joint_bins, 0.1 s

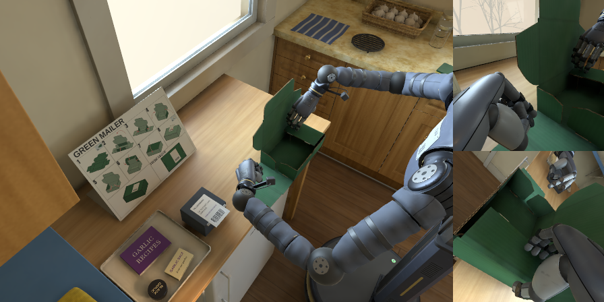R joints 48 34 -50 94 74 -70 -48, 544 -102 978, 19 -4 -98, 6 100 -3, 53, tips 15 13 124, 21 81 125, 4 81 125, -13 82 122, -28 84 109. L joints 31 46 -39 78 124 -50 -39, 555 191 967, -11 -72 -69, -81 47 -35, 0, tips 21 -44 80, 17 -47 124, 6 -43 74, -10 -40 66, -23 -39 59. Torso joints 796. Base. Camera 210 882 1957, 38 -53 -76, -81 -58 0

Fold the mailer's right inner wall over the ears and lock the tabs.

128 128 128 128 128 128 128 148 128 128 128 128 128 128 128 128 128 128 128 128 128 128 128 127 127 127 124 133 130 144 0 128 128 128 128 128 128 128 128 128 128 128 128 128 128 128 128 128 128 128
